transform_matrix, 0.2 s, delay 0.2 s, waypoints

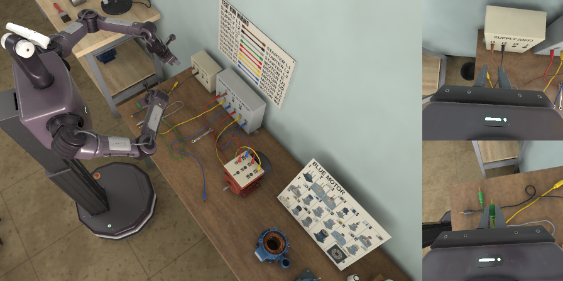R 404 185 84, -11 57 -82, 98 18 -1, 11. L 622 292 204, 49 12 -86, 24 -97 0, 23. Base. Camera 332 -917 1520, 18 45 -87, 92 -38 0
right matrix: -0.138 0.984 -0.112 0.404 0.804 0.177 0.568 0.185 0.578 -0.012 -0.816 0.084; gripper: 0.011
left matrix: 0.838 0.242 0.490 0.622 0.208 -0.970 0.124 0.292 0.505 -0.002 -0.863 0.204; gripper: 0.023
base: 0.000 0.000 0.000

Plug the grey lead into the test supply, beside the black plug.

right matrix: 0.014 1.000 -0.014 0.433 0.840 -0.004 0.543 0.097 0.543 -0.019 -0.840 0.144; gripper: 0.000
left matrix: 0.850 0.205 0.486 0.621 0.168 -0.979 0.119 0.290 0.500 -0.019 -0.866 0.202
